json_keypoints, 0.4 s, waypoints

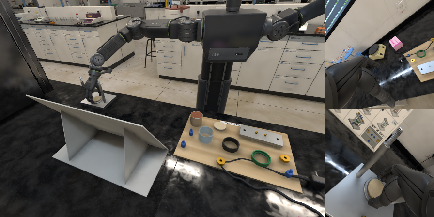R 270 -707 940, 1 0 -100, 96 -28 1, 56, tips 13 5 105, 20 74 106, 5 73 105, -9 34 55, -18 33 50. L 443 290 1239, 0 0 -100, -100 0 0, 81, tips 13 10 103, 18 -89 104, 3 -90 105, -11 -90 102, -24 -88 86. Base. Camera 993 -233 1424, -79 -11 -60, -11 99 -5
{"right": {"points": [268.3, -706.4, 1059.8, 233.4, -695.7, 939.3, 306.5, -717.3, 940.3], "thumb": [12.7, 4.9, 104.6], "index": [20.0, 74.0, 105.7], "middle": [4.9, 73.4, 105.3], "ring": [-8.6, 33.7, 55.1], "little": [-17.9, 32.7, 49.9]}, "left": {"points": [443.4, 290.1, 1358.8, 392.9, 290.0, 1238.9, 493.5, 290.1, 1238.7], "thumb": [12.6, 10.3, 103.3], "index": [17.7, -89.0, 104.3], "middle": [3.4, -89.5, 105.3], "ring": [-10.6, -90.1, 102.1], "little": [-23.7, -87.9, 85.7]}, "base": [0.0, 0.0, 0.000]}

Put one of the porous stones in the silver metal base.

{"right": {"points": [268.4, -706.4, 1059.7, 240.4, -697.8, 939.3, 299.7, -715.3, 940.1], "thumb": [12.7, 12.8, 104.6], "index": [20.0, 65.8, 105.7], "middle": [5.8, 69.0, 105.4], "ring": [-8.6, 33.7, 55.2], "little": [-17.6, 32.8, 49.9]}, "left": {"points": [443.3, 290.1, 1358.7, 392.9, 290.0, 1238.8, 493.5, 290.1, 1238.7]}, "base": [0.0, 0.1, 0.000]}
